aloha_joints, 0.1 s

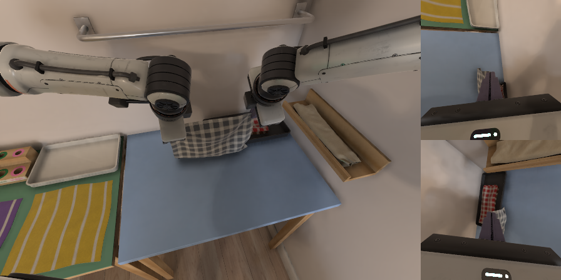R joints 115 15 -123 96 74 -56 -20, 598 -61 229, 57 1 -82, -78 -31 -55, 2. L joints 97 34 -98 116 62 -97 15, 502 179 229, 47 29 -84, 78 31 54, 2. Torso joints 385. Base. Head 8 48. Camera 148 11 592, 66 9 -74, 14 -99 0
[1.685, 0.588, -1.714, 2.020, 1.088, -1.691, 0.259, 0.02, 2.006, 0.269, -2.154, 1.677, 1.291, -0.971, -0.345, 0.02, 0.385, 0.000, 0.000, 0.000, 0.140, 0.839]

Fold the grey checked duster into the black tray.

[1.682, 0.583, -1.727, 2.044, 1.101, -1.685, 0.293, 0.00, 2.005, 0.286, -2.161, 1.716, 1.282, -0.975, -0.325, 0.00, 0.387, 0.000, 0.000, 0.000, 0.140, 0.839]
